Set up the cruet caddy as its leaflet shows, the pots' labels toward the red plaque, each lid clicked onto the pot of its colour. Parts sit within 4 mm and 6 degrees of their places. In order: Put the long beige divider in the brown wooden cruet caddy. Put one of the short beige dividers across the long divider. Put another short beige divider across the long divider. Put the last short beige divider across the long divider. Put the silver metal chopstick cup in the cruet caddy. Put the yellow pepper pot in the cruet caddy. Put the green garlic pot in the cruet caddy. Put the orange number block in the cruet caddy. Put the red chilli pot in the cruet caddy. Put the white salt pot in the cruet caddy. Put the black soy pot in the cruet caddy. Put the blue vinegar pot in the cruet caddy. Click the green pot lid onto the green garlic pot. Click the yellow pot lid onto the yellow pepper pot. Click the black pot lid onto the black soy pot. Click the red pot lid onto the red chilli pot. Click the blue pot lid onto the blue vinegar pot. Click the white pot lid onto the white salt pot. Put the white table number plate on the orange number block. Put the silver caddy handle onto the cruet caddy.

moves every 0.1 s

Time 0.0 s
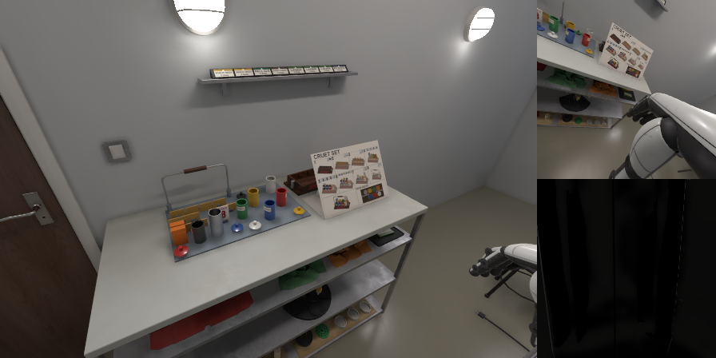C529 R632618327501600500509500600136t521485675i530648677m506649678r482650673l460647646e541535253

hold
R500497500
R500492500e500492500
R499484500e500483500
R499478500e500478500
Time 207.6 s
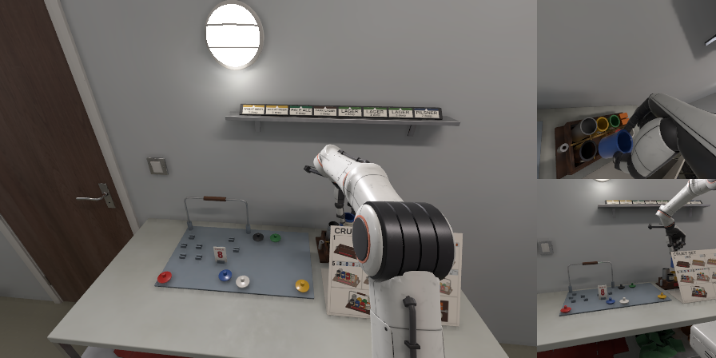C529 R578635425510599488578500563027t522534676i521600678m509564589r485560580l469560572e544553306

R522515502501493500500
R516524501502495500500
R510529500502496500500
R505528499
R502523499501499500500
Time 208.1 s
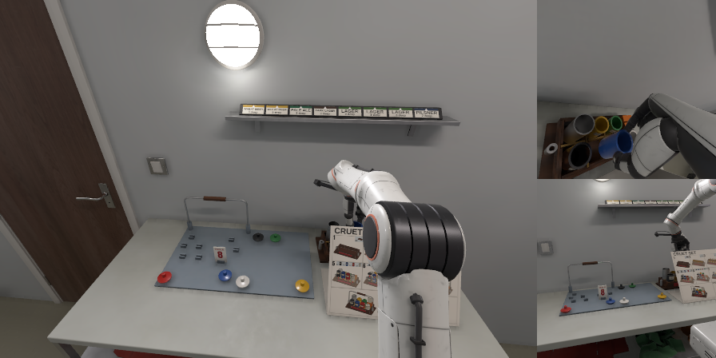C529 R587648426511599490571499570027t522534676i521600678m509564589r485560580l469560572e548555307

R500517499
R500510499
R500506499
R500504499
R500502499
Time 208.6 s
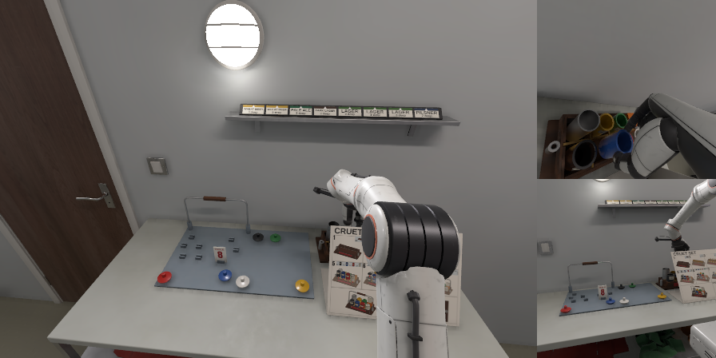C529 R587655426511599490571499570027t522534676i521600678m509564589r485560580l469560572e548556309

R500501499
hold
hold
R500498499
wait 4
R499499499
hold
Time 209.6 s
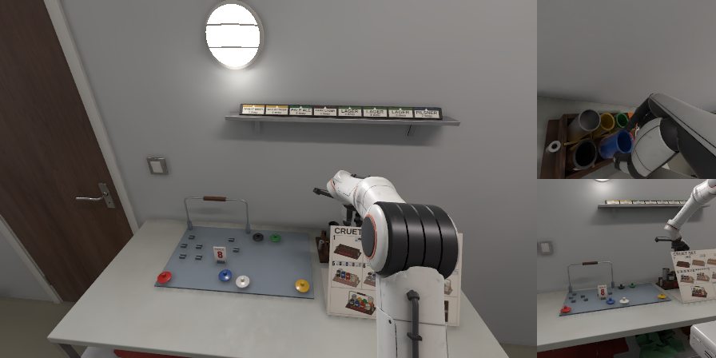C529 R587655426511599490571499570027t522534676i521600678m509564589r485560580l469560572e548556309

hold
hold
R499502499
R498505500t500515497r500501499
R498507500
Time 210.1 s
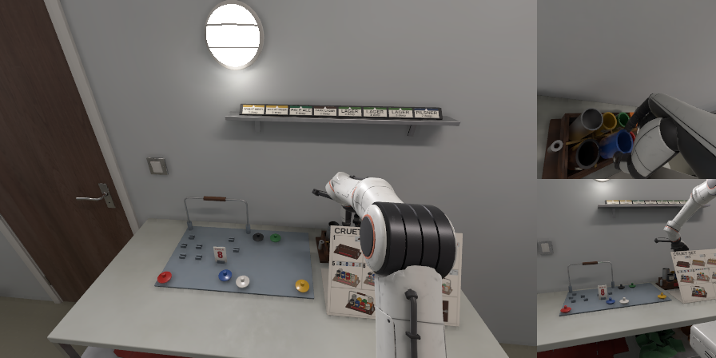C529 R586657427511599490571499570027t521534676i521600678m509564589r486560580l469560572e548556310

R499506499
R500506498
R500508499
R500511499
R500514499
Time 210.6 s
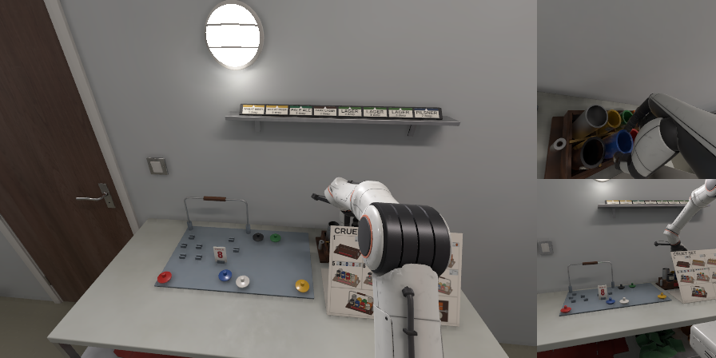C529 R586662427511599490571499570027t521534676i521600678m509564589r486561579l469560572e548558311

R500513499
R501510499
R501507499
R500506499
R500503499
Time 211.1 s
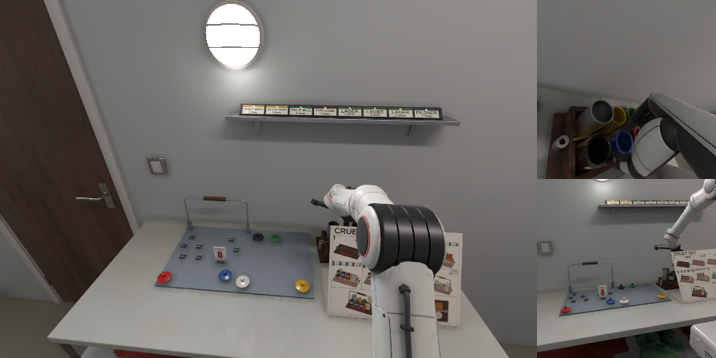C529 R586668427511599490571499570027t521534676i521600678m509564589r486561579l469560572e548559313

R500501499
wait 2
Rt501511498i502488498
Rt500504499i500496499
Rt500499500i500501500
Rt500499500i500501500
Rt500498500i500502500
Rt500498500i500502500
Rt500495500i500505500m500499502r500499502l500499502
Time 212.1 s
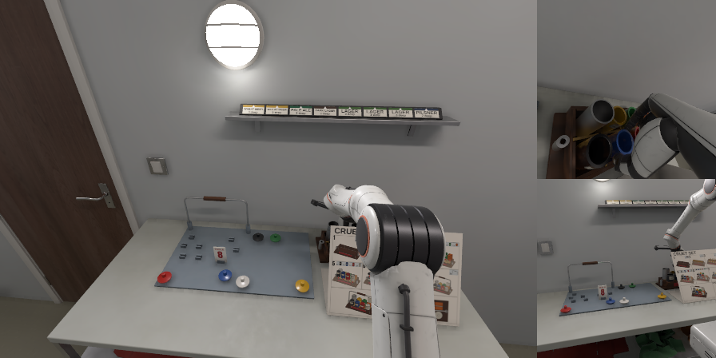C529 R586668427511599490571499570031t520531676i521602678m509564589r486561579l469560572e548560313

Rm500499508r500496505
Rt501497500m500499508r500497509l501497507
R500499499m500500509r500499506l502496506
Rm500499507r500500504l501498507
Rm500499507r500500503l501499505
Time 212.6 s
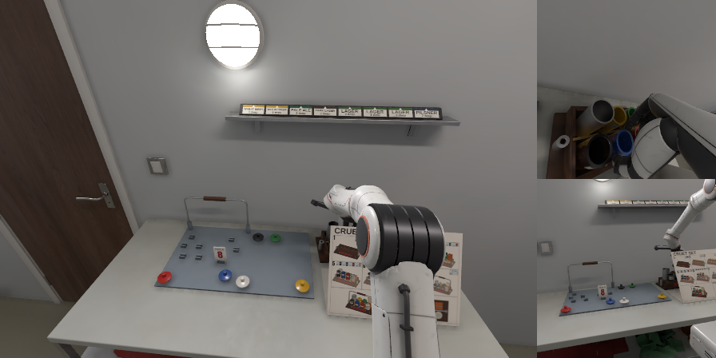C529 R586668427511599490571499570036t521527676i521607678m509563601r486558588l470555580e548560313

R500497499r500500503l500501504
R500490499r500500503l501500503
R500482499r500500503
R500478499r500500503
R500478499
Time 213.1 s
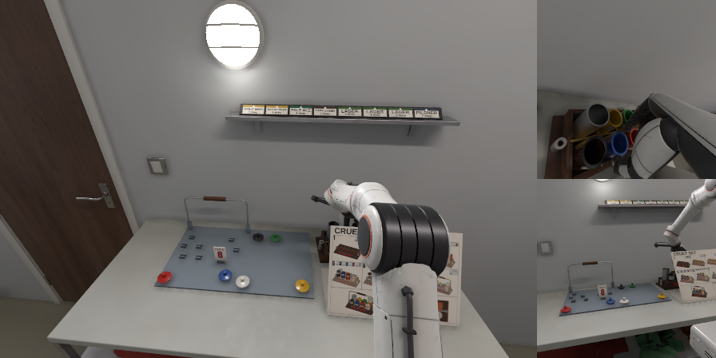C529 R586662427511599491571499570036t521527676i521607678m509562605r486557593l470555585e548558311

R500485499r500500501
R500493499
hold
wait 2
Rt500498501i500502501m500500502
Rt500489502i501512502m499501516
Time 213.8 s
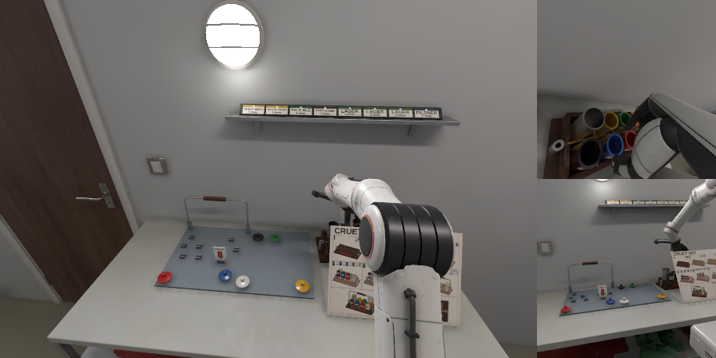C529 R586658427511599490571499570037t521526676i521608678m509562605r486557594l470555585e548557310

Rt500475502i504525502m498514545
Rt500470500i509533499m497554565
Rt500470497m500582552
Rt500481497i508515497m502560526
Ri504507498m503532502
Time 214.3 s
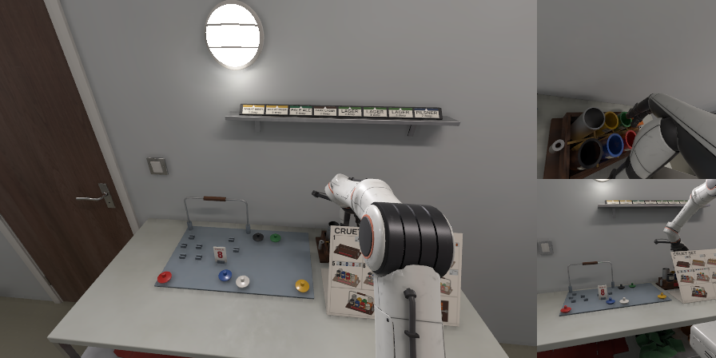C529 R586658427511599490571499570132t521487676i531645678m507636679r486557594l470555585e548557310

Rt500497499i503504499m502513499
hold
hold
hold
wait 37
R498491500500499500500t500510502i500495501m500495500
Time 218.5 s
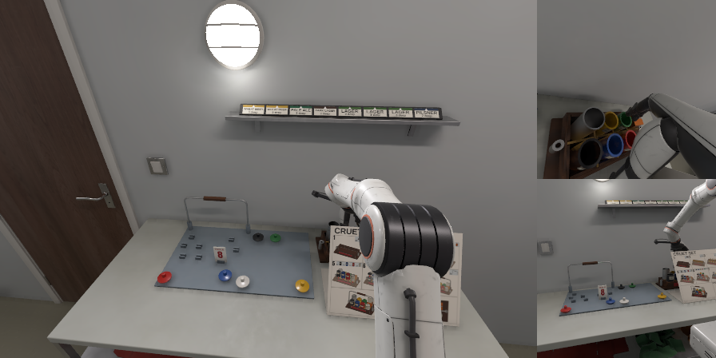C529 R586658427511599490571499570136t521484675i534649677m509649678r486557594l470555585e548557310

R495483501t500516502i500490501m500489500
R488480503501498500500t500516501i500488500m500488500
R480484505501496501500t500511500i500489500m500488500
R470490508501494502500t500510500i500489500m500488500
R462494510501493502500t500512500i500488500m500488500
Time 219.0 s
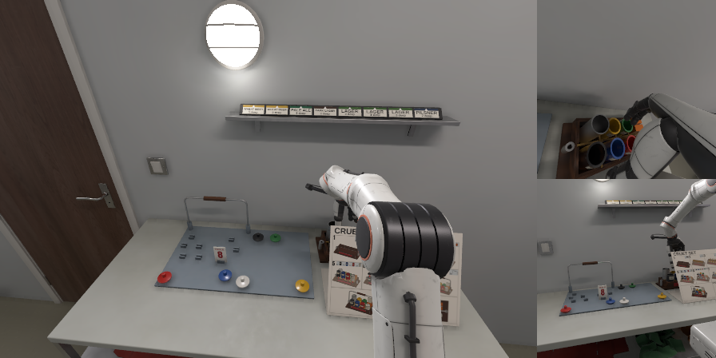C529 R577651430510599492567499575105t521505677i534631678m509631678r486557594l470555585e545555308

R456500512501492502500t500512500i500488500m500488500
R453504513501492502500t500510500i500488500m500488500
R451507513502491503500t500509500i500488500m500488500
R451507513502491503500t500509500i500488500m500488500
R452507513502491503500t500508500i500488500m500488500
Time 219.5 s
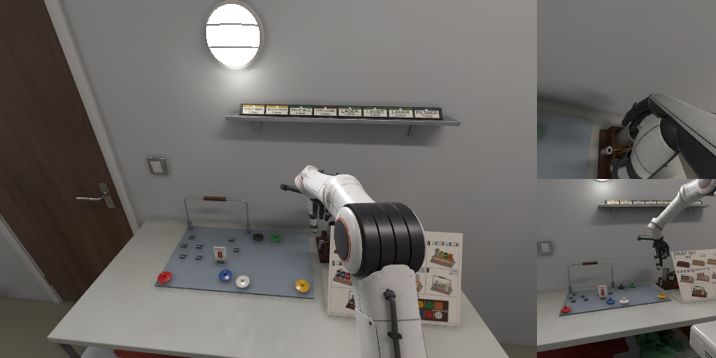C529 R551653437508600496554499584069t521521677i534611678m509612678r486557594l470555585e538557311

R452508514502491503500t500509500i500488500m500488500
R451509514502491504500t500509500i500488500m500488500
R452509514502491504500t500510500i500488500m500488500
R454509513502491503500t500511500i500487500m500488500
R456511512501492503500t500511500i500494500m500495500
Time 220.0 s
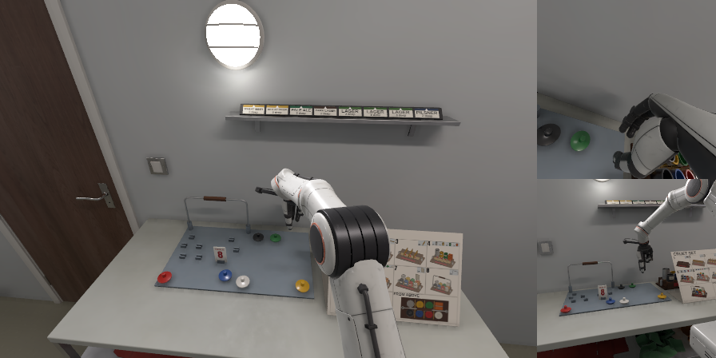C529 R524658445504600499539500592035t521536677i534592678m509592678r486557594l470555585e530563316

R461514511501493503500t500510500i500495500m500495500
R470516509502494503500t500503499i500497499m500497499r500500499
R480516506502496503500t500501500i500498500m500498500r499500500
R490516502501498502500t500503499i500498500m500499500r499500500
R497513500t500510498i499496499m500497499r500500498l500500498
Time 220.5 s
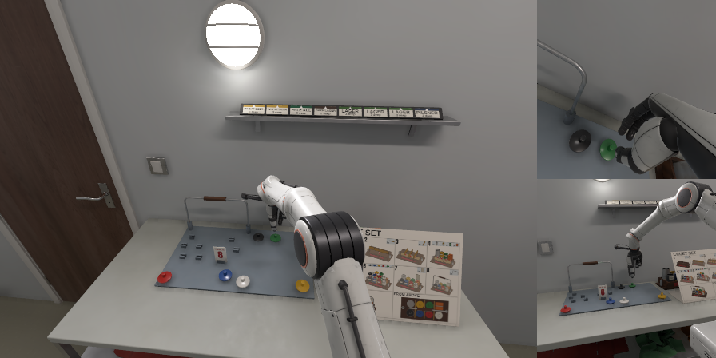C529 R508667450501600500530500595022t522544677i534587678m509588678r485557593l470555585e526570321

R500510500t500502500i500499500m500499500r501500500l500500499
R501506499i500502500l500500501
R501505499l500500501
R501502499
Rm500501500
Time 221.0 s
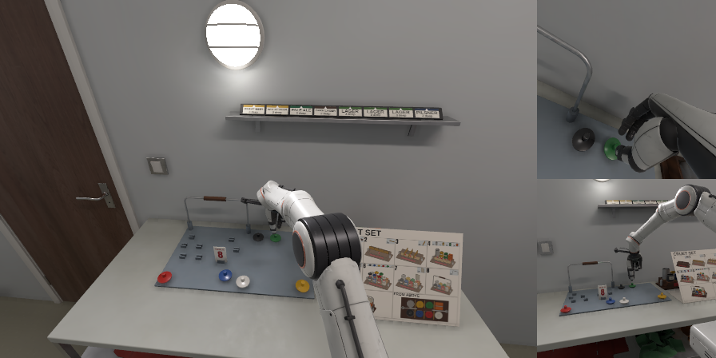C529 R508671450500600500530500596019t521546677i534587678m509586678r486557593l470555585e525572322

hold
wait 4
R502499499
hold
hold
hold
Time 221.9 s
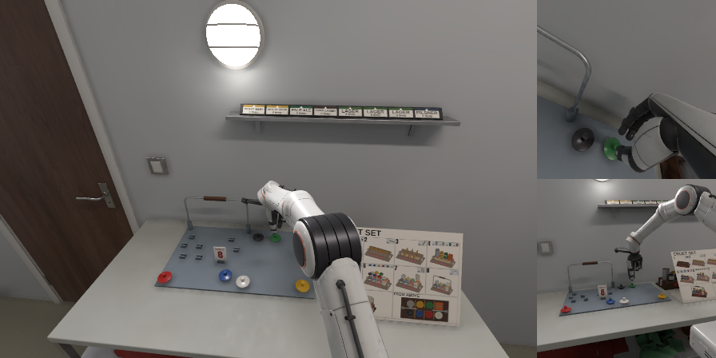C529 R508671450500600500530500595020t522546677i534587678m509587678r486557593l470555585e525572322

R501510498
R500521498
R500523498
R501514499
R501506498
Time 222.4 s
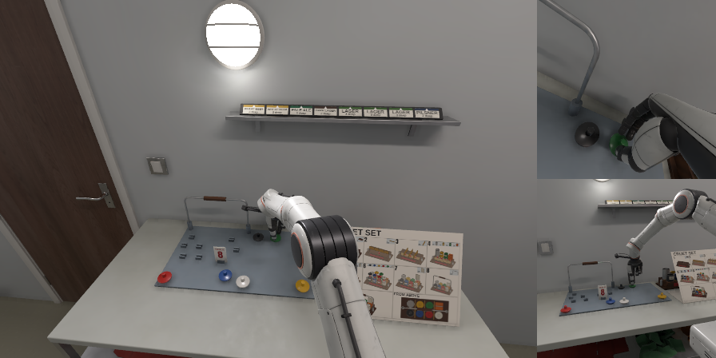C529 R508680450500600500530500595020t522546677i534587678m509587678r486557593l470555585e525575324

hold
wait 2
R501499499t500503500i500498500m500498500
Rt500505500i500496500m500495500
Rt500505500i500496500
Rt500505500i500495500m500495500
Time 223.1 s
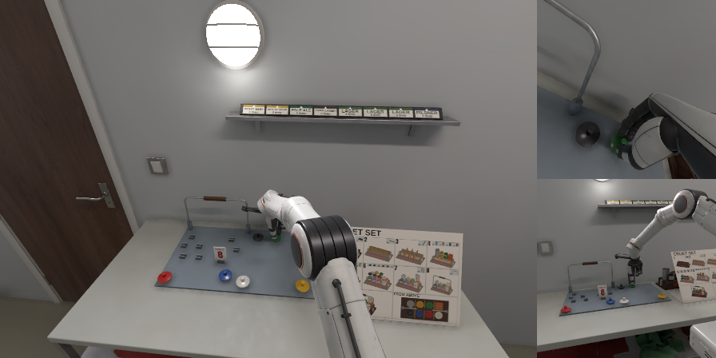C529 R508681450500600500530500596012t522550677i534584678m509583678r486557593l470555585e525575324

Rt500505500i500495500m500495500
Rt500505500i500495500m500495500
Rt500499500i500495500m499500500
Rt500502499i500499500m500498499
Rt500508497i499498499m500496498r499500499l501500499
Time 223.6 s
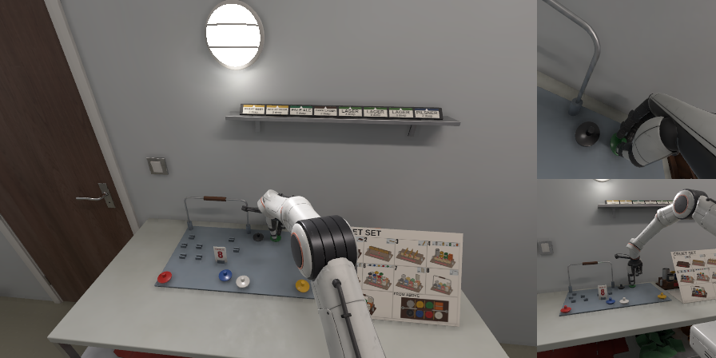C529 R508681450500600500530500596007t522551677i534578678m509581678r486557593l470555585e525575324

Rt501513496i499497498m500494497r500500496l501501496
Rm499494498
Rr500500496l501501496
Ri499496499r500500496l501501497
Rr500500496l501501497
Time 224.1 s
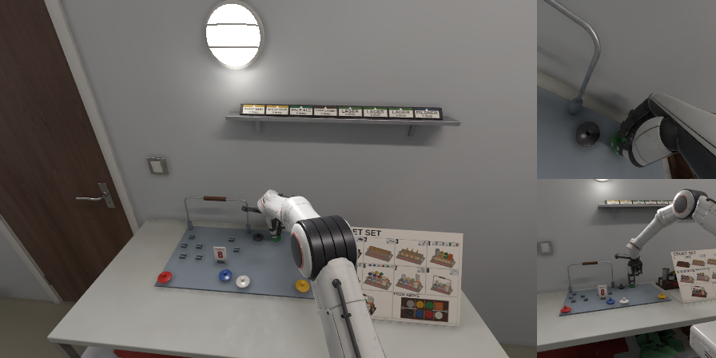C529 R508681450500600500530500596004t522554676i534579678m508580678r486557588l470557579e525575324

Rt500510497r500501496l500501497
Rr499501496l500500497
R501498499r499501496l500501497
R501495499
R501492499r500501497l500501497
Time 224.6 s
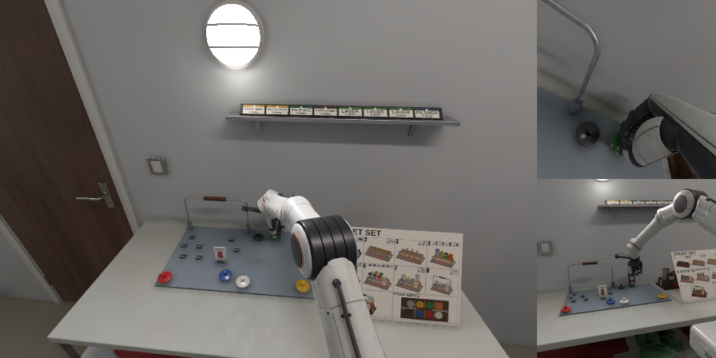C529 R508680450500600500530500595004t522554676i534579678m508580678r486558582l470558575e525575324

R501490499
R501490499r500502498l500501498
R501493499
hold
Rr499502499
hold
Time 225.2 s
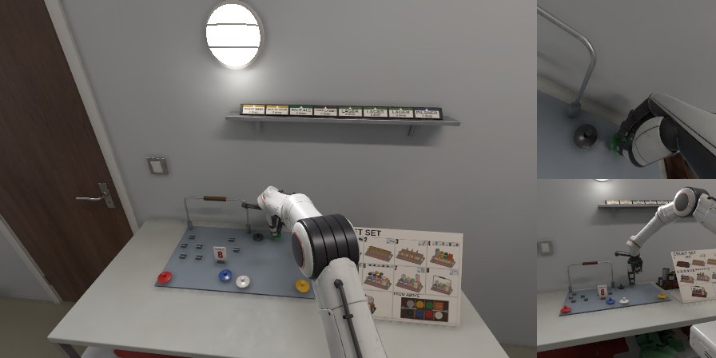C529 R508677450500600500530500595004t522554676i534579678m508580678r486561579l469560572e525573323

R501497499
R503489499
R506481499
R514475499i499495498m500494497
R524474500t499509497
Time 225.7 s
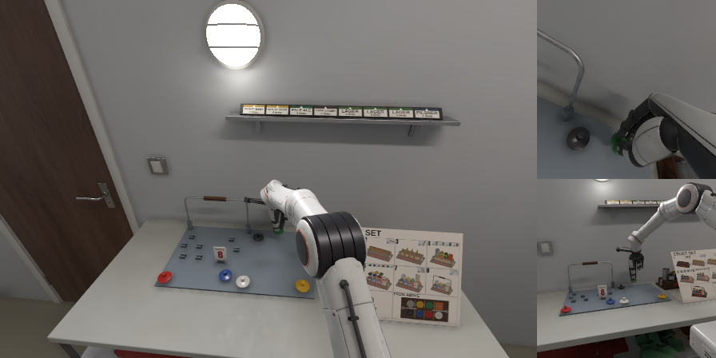C529 R512669450500600500530500596004t522554676i534578678m509580678r485561579l469560572e527570321

R535473501t499510497
R543476500500500500500
R548480500
R550483500t500512496m500494497
R551484501501500499500t500513496i499495498m500493497
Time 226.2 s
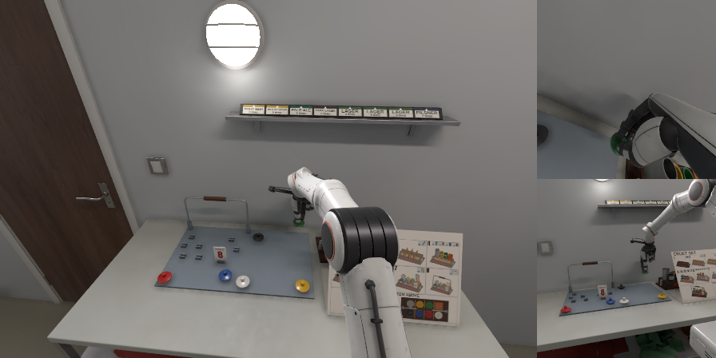C529 R537658451501600501530499596003t521554676i534578678m509580678r485561579l469560572e537565318

R551485501t500514496i499494498
R550485501
R550485501i498494498
R552486501501500499500
R550486501
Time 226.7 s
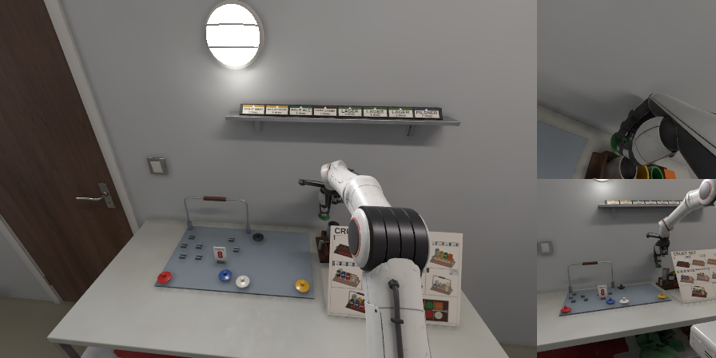C529 R564650452502600502529498596003t521554677i533578678m509580678r485561579l469560572e547564317

R551486500
R551486500501501499500
R550488498
R547491495
R540497491501500499500
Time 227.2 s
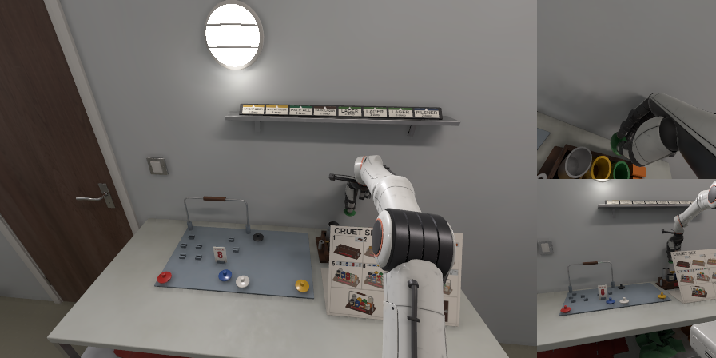C529 R591645451503600502530497595003t521554677i533578678m509580678r485561579l469560572e558566318

R534502488
R524508483
R517512481
R509515480
R504514483t500509497i499496498m500494497
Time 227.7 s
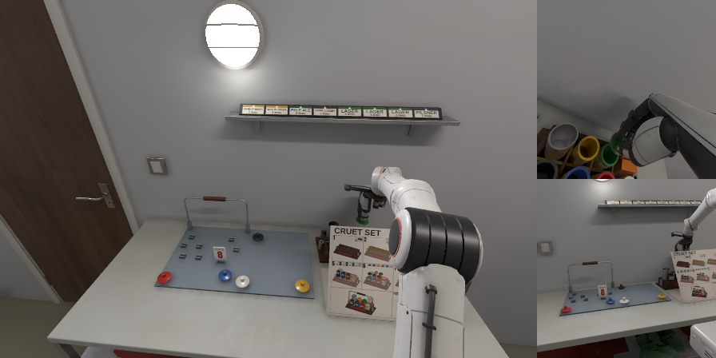C529 R601651442504600503530496595003t521554677i533578678m509580678r485561579l469560572e562562313

R501513489
R500510496
R499507499i499496499
R499504499
R499502499
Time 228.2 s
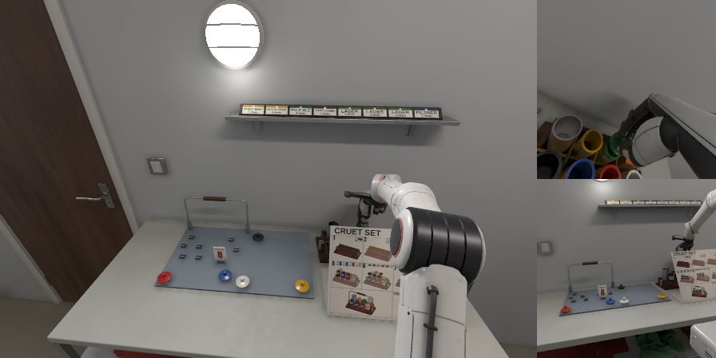C529 R601656441504600503530496595004t521554677i533578678m509580678r485561579l469560572e562562312

hold
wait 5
R499499499
hold
hold
hold
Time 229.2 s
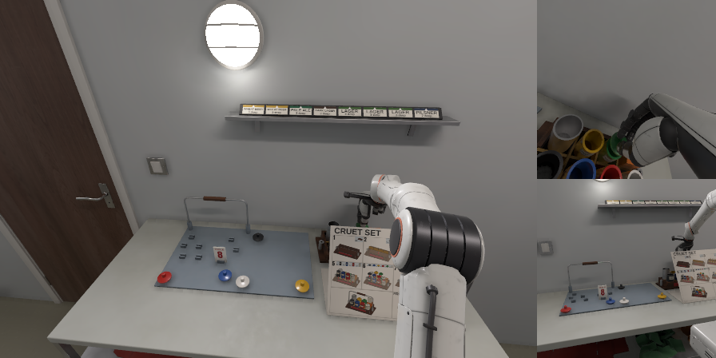C529 R601656441504600503530496595004t521554677i533578678m509580678r485561579l469560572e562562313

R501501497500500501500
R502504496
R501505496501500501500
R500503498
R500500499
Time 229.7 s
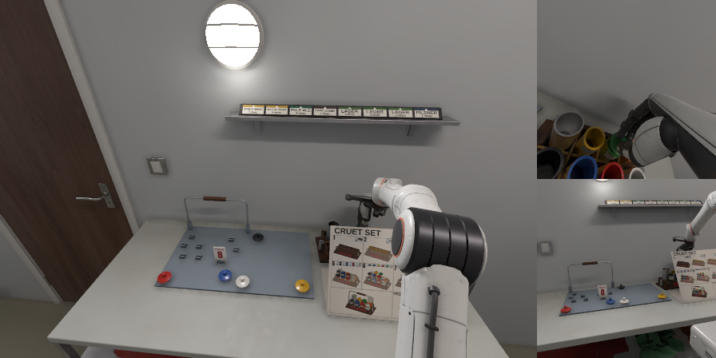C529 R602658440503600504530496595004t521554677i533578678m509580678r485561579l469560572e563562312

R500500499
hold
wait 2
R499500499
R499501499499500499500
R500502499
